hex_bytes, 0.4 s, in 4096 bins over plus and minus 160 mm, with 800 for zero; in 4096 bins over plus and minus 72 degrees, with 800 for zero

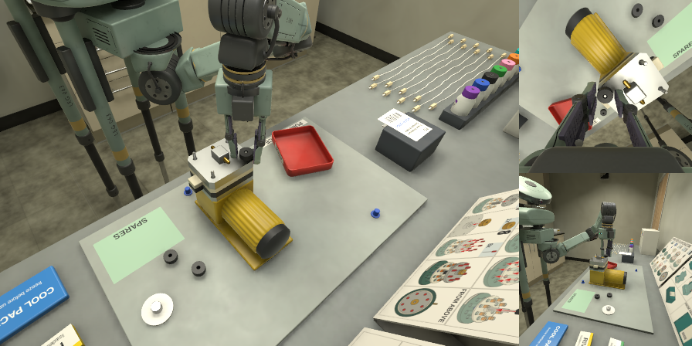R -18 393 420, 0 100 0, -100 0 4, 30. Base. Camera 574, 1 74 67, 100 -2 0

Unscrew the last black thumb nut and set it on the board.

8057FB8097FD80048DD8B800800800
